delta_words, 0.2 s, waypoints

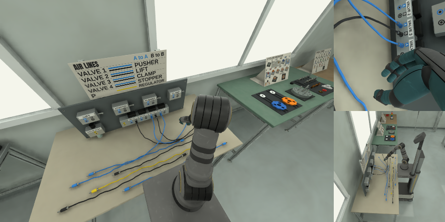R 130 627 483, 20 92 33, -89 3 45, 24, tips 13 21 104, 20 57 105, 5 58 105. Base. Camera 760, 0 72 69, 100 0 0

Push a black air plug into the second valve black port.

R right 130 down 1 near 3 tipaway 1 cw 18 tipleft 4 close 1t500500500i500501500m500500500 B500500500
